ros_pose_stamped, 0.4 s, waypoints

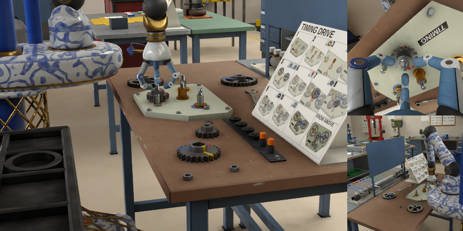R 307 -203 57, 0 0 -100, 92 38 0, 41, tips 0 -31 132, 24 14 132, -24 14 132. Base. Camera -8 -1839 452, 21 94 -28, 97 -22 -3
pose: {position: {x: 0.3074, y: -0.2031, z: 0.0567}, orientation: {x: 0.556, y: 0.831, z: 0.002, w: 0.000}}
gripper: {position: 0.0415}
thumb: {thumb_x: 0.0000, thumb_y: -0.0312, thumb_z: 0.1317}
index: {index_x: 0.0236, index_y: 0.0144, index_z: 0.1320}
middle: {middle_x: -0.0236, middle_y: 0.0140, middle_z: 0.1318}
base: {forward: 0.0000, left: 0.0000, turn_left: 0.000}

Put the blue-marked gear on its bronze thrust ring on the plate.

pose: {position: {x: 0.3705, y: -0.1636, z: 0.0922}, orientation: {x: 0.556, y: 0.831, z: 0.001, w: -0.001}}
gripper: {position: 0.0507}
thumb: {thumb_x: 0.0000, thumb_y: -0.0337, thumb_z: 0.1336}
index: {index_x: 0.0285, index_y: 0.0169, index_z: 0.1340}
middle: {middle_x: -0.0281, middle_y: 0.0165, middle_z: 0.1338}
base: {forward: 0.0000, left: 0.0001, turn_left: 0.000}
